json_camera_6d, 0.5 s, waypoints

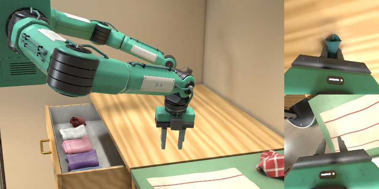R 90 153 1273, -6 89 44, 100 2 9, 40. L 183 37 2119, 25 92 29, -17 34 -93, 22. Base. Camera 846, 0 -95 -30
{"right": {"position": [0.090, 0.153, 1.273], "rotation": [-0.072, -0.446, 0.892, 0.995, 0.023, 0.092], "gripper": 0.040}, "left": {"position": [0.183, 0.037, 2.119], "rotation": [0.954, -0.177, -0.242, -0.173, 0.338, -0.925], "gripper": 0.022}, "base": [0.000, 0.000, 0.000]}

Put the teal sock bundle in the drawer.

{"right": {"position": [0.090, 0.153, 1.274], "rotation": [-0.074, -0.445, 0.892, 0.995, 0.021, 0.093], "gripper": 0.040}, "left": {"position": [0.177, 0.002, 2.108], "rotation": [0.953, -0.180, -0.245, -0.173, 0.339, -0.925], "gripper": 0.020}, "base": [0.000, 0.000, 0.000]}
